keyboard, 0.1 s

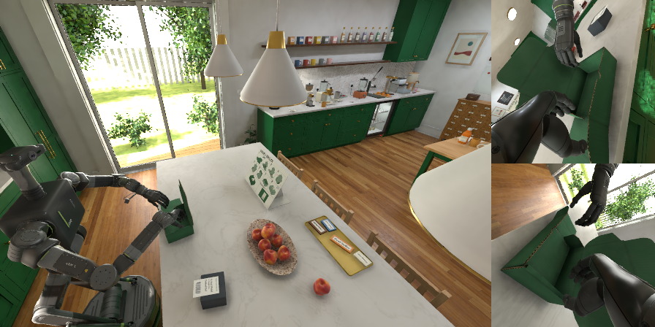R -396 939 849, 43 88 21, -41 -2 91, 31, tips 15 24 124, 21 70 125, 4 70 126, -13 70 121, -28 72 109. L -574 946 1007, 28 94 17, -92 21 33, 62, tips 15 -8 124, 21 -86 125, 4 -85 126, -13 -86 122, -27 -88 109. Base. Camera 1042, -1 53 85, 100 1 0

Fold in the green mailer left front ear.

R> a3 w3 k1 e1 j2 x1 L> a5 f1 s1 k1 q4 x1
